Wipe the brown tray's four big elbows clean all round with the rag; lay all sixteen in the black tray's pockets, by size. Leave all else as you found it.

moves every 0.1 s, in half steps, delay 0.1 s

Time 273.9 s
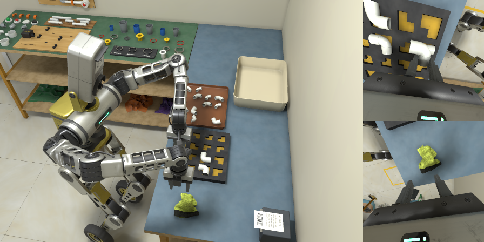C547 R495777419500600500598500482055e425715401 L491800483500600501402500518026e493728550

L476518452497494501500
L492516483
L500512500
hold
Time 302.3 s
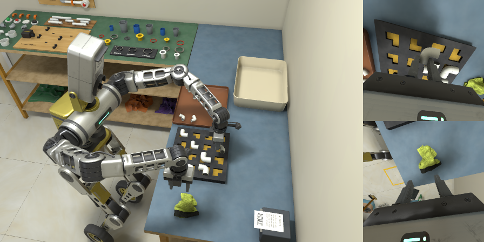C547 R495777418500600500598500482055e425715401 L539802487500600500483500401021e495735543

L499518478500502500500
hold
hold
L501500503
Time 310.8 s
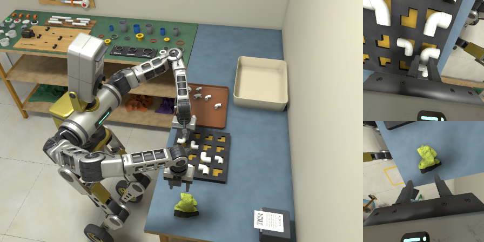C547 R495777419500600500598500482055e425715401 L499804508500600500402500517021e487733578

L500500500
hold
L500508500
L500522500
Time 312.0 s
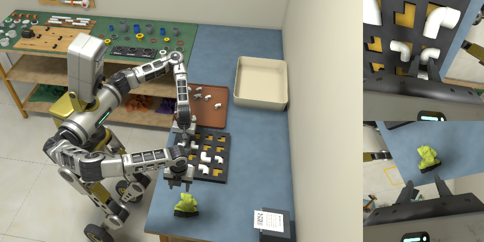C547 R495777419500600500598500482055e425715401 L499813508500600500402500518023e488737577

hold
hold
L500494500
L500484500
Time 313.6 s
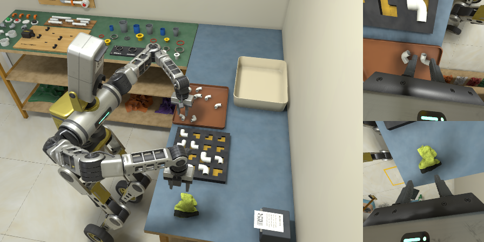C547 R495777419500600500598500482055e425715401 L496806552500600499404500527032e455747611

L500516504
L500506500
hold
hold
L500500500
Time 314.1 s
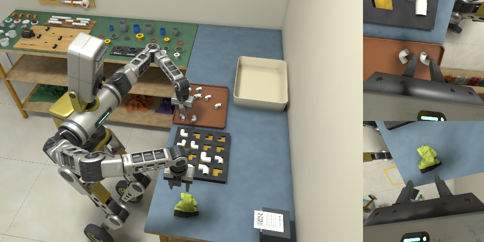C547 R495777419500600500598500482055e425715401 L496808552500600500404500527032e455748611

L500502500
L500514500500502500500
L500528500
L500534500
L498532499
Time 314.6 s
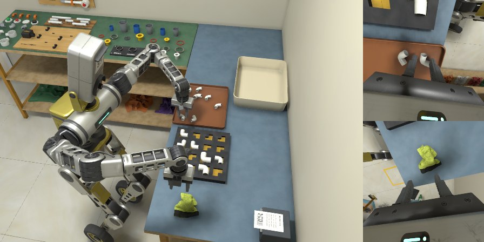C547 R495777419500600500598500482055e425715401 L496812552500600500404500528032e456748611

L498522499
L500512500
L500506500
hold
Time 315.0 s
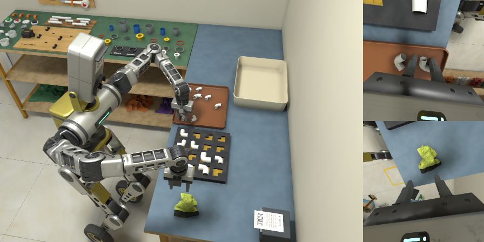C547 R495777419500600500598500482055e425715401 L496816552500600500404500528032e457748611

L500502500
L500500500500500500468
hold
hold
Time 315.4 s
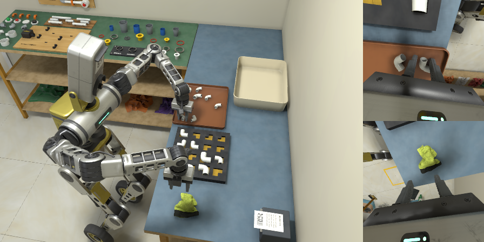C547 R495777419500600500598500482055e425715401 L496817552500600500404500528017e457748611

hold
L500498500
L500490500
L500478500
L501456498
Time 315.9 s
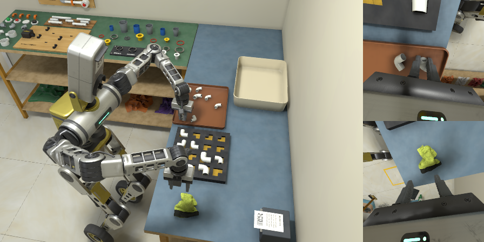C547 R495777419500600500598500482055e425715401 L496815552500600500404500528017e456748611

L503440495
L515438476500498500500
L529448452500494500500
L545470427500490500500e576452446
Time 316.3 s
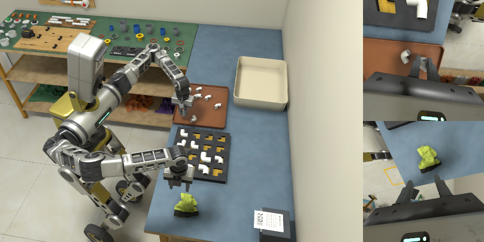C547 R495777419500600500598500482055e425715401 L498803549500600500404500527017e461745608

L553490410500488500500e589450428
L559496405501488498500e585458419
L554504404500490500500e577466409
L551510414498490499500
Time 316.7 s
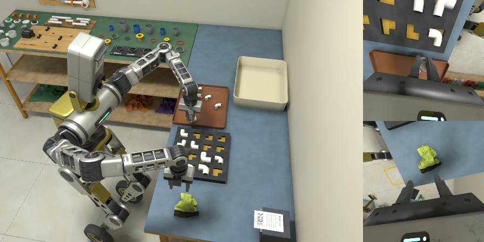C547 R495777419500600500598500482055e425715401 L509801530500600501402500519017e479735590

L541516429498492499500
L524520461498496499500
L508518486
L503510499
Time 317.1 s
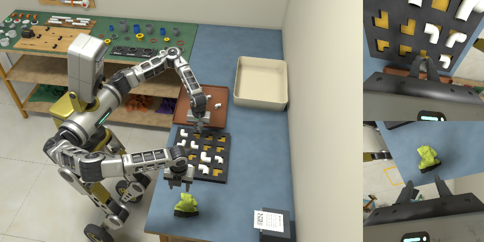C547 R495777418500600500598500482055e425715401 L517804517500600500401500514017e485734580

hold
hold
hold
L499516502
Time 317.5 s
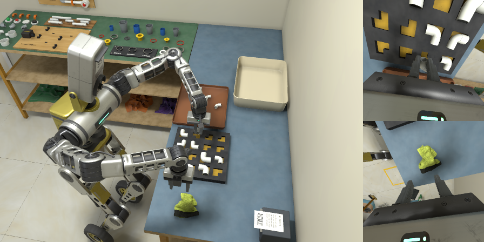C547 R495777419500600500598500482055e425715401 L517805517500600500401500514017e486734581

L500530500500498500500
L500536500
L500532500
L500524500
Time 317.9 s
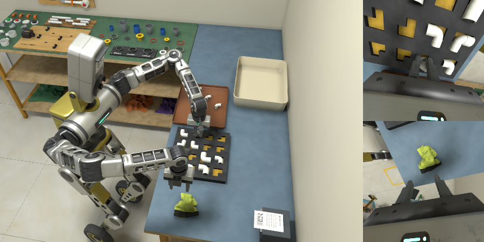C547 R495777419500600500598500482055e425715401 L517811517500600500401500514017e486737580

L500514500
L500508500
L500506500500500500510
L502504501500500500508
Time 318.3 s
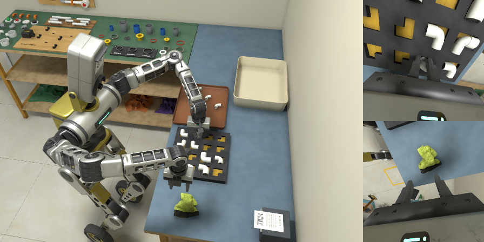C547 R495777418500600500598500482055e425715401 L517813517500600500401500513027e487738580

L500498500
L498486499
L499470502500500500507
L499450516500502500500
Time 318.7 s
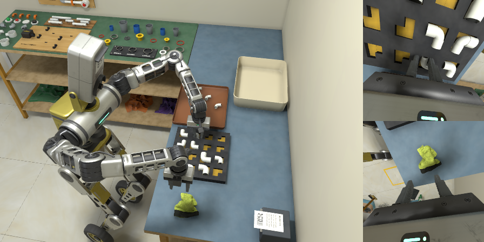C547 R495777419500600500598500482055e425715401 L517811517500600500401500514026e486737580

L496438537
L490456574500504500500
L486484607500506500500e441514581
L484500624502508501500e428524587
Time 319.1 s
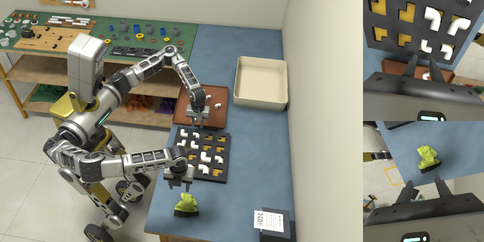C547 R495777418500600500598500482055e425715401 L515802532500600500401500517032e477737593

L483500626502508501500
L483500626500508500500
L485500627500508500500
L483500626502508501500
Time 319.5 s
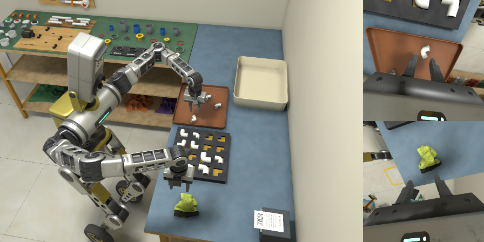C547 R495777419500600500598500482055e425715401 L512802560501600499403501523032e459745609

L483500626502508501500e422548534
L486500625502508501500e429548527
L486502625500508500500
L483500626502506501500
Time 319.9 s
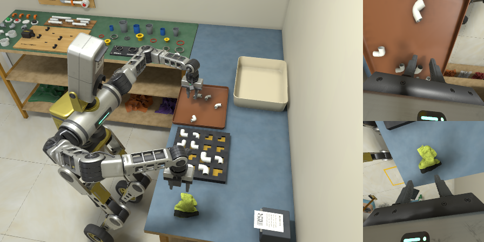C547 R495777419500600500598500482055e425715401 L508802587500600499404500528032e443755616

L483502623502506501500
L487516605502506501500e466516505
L493530580503506499500e476518501
L496532545e487506502
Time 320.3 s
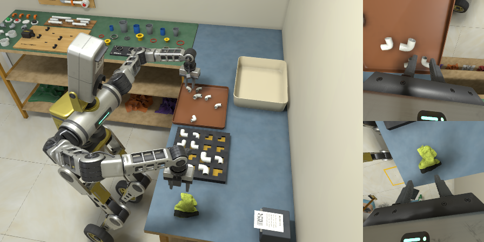C547 R495777419500600500598500482055e425715401 L505805609500600500405500532032e434759617

L499524516e494498501
L501512503
L501502498500500500500
hold
